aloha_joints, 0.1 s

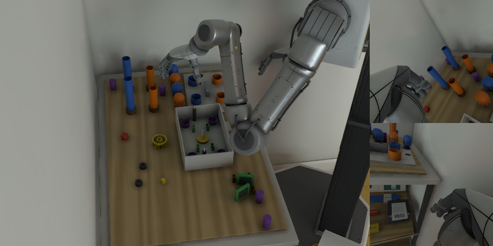R joints -42 19 -27 131 -4 -44 35, 274 -204 779, 5 33 -94, 99 -11 1, 104, tips 9 -10 133, 25 112 135, 7 113 135, -11 113 131. L joints 16 27 -11 145 20 -115 34, 492 271 1052, 0 0 -100, -100 0 0, 102, tips 9 10 133, 24 -112 135, 6 -104 136, -11 -109 132. Torso joints 817. Base. Camera -49 1509 2079, 29 -68 -68, -92 -39 -1
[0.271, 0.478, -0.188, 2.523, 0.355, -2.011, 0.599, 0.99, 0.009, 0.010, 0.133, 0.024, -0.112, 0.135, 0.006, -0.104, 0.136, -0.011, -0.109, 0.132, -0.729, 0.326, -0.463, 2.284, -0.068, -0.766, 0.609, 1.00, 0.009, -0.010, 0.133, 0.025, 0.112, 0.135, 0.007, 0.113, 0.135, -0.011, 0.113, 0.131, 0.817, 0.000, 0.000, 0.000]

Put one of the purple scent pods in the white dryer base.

[0.272, 0.478, -0.188, 2.523, 0.355, -2.011, 0.599, 0.73, 0.009, 0.010, 0.133, 0.017, -0.112, 0.135, 0.006, -0.049, 0.092, -0.012, -0.045, 0.091, -0.729, 0.326, -0.463, 2.284, -0.067, -0.766, 0.609, 1.00, 0.009, -0.010, 0.133, 0.025, 0.112, 0.135, 0.007, 0.113, 0.135, -0.011, 0.113, 0.131, 0.817, 0.000, 0.000, 0.000]
